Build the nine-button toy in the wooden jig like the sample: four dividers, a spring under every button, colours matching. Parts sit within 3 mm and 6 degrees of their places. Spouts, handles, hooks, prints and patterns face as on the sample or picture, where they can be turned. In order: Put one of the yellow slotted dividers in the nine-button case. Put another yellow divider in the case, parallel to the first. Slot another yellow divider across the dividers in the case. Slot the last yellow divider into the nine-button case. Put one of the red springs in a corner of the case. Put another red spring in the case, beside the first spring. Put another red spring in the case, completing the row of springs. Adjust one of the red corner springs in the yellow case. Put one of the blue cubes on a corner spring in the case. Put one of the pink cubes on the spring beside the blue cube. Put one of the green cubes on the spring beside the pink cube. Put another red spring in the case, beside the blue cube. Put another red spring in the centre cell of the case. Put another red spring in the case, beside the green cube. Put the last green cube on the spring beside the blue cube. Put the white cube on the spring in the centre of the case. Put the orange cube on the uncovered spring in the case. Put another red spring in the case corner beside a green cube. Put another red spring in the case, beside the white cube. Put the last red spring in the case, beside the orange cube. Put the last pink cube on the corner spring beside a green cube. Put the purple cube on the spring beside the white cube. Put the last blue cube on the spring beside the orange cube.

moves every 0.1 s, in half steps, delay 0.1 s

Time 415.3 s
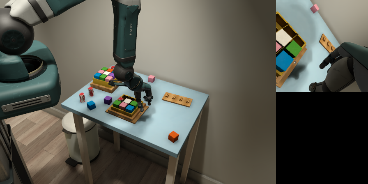C536 R507665448518596480561505579025t515519625i515575626m507543574e479523432

R577512421498516488500
R577512423495514489500
R574512427495512491500
R570510433495512489500
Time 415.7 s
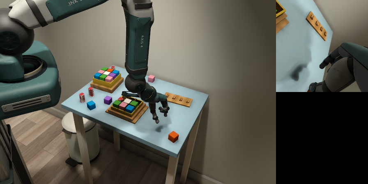C536 R523667432523594476569502572025t515519625i515575626m507543574e488527421

R554508443497510492500
R540506457497506494500
R521504477
R507502491
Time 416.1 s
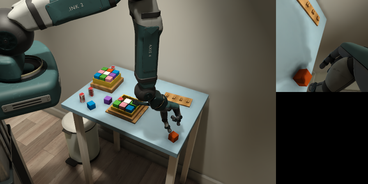C536 R534669422526593472573500568025t515519625i515575626m507543574e492531412

hold
R500500500500500500500
R500502500
R500514500
R500526500
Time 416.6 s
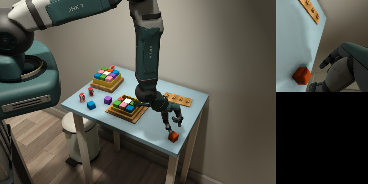C536 R534669421526592472573500568025t515519625i515575626m507543574e492531411

R500532500
R500534500
R500528500
R500522500
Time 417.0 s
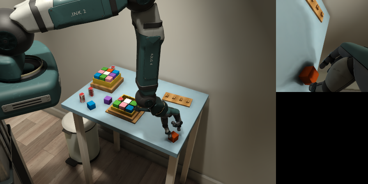C536 R534676421526592472573500568025t515519625i515575626m507543574e494537412

R500512500
hold
hold
Rt500506500i500493500
hold
